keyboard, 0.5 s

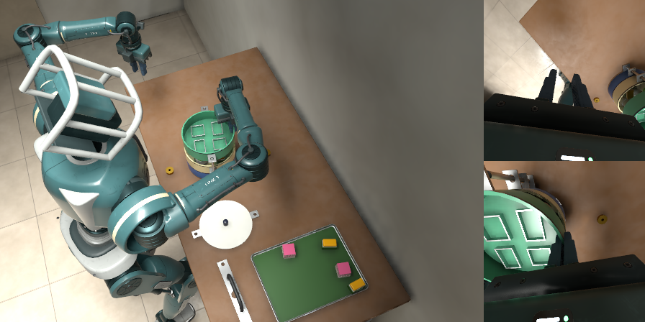R -47 1272 938, 0 100 -1, 95 0 31, 2. L -382 1208 1153, 0 100 -1, 89 -1 -46, 28. Base. Camera 1435, -1 85 53, 100 1 0

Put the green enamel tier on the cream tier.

R> f4 x2
